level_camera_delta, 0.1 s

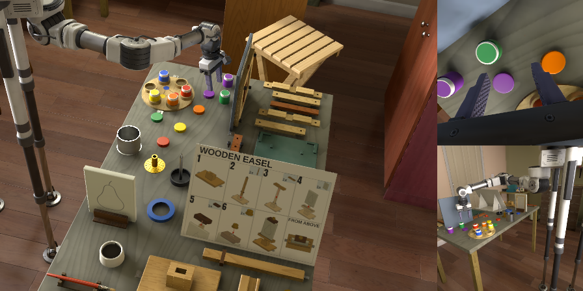R 97 1354 1689, 17 98 -11, -54 0 -84, 56. Base. Camera 1452, 6 71 71, 100 -8 0

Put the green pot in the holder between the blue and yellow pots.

R537513509498485496500 B500500500
